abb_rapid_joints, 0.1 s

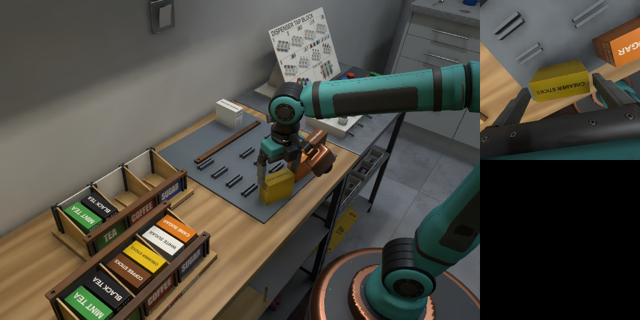R joints -23 -16 125 0 72 -140, 442 158 89, 0 0 -100, -30 -95 0, 104. Camera 20 881 780, 48 -62 -62, -77 -64 5
MoveAbsJ [-22.6,-16.4,124.7,-0.2,71.6,-140.0], vmax, fine, tool0;
g_MoveTo 103.9;

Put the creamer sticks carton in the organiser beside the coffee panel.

MoveAbsJ [-22.6,-16.4,125.0,-0.2,71.3,-140.1], vmax, fine, tool0;
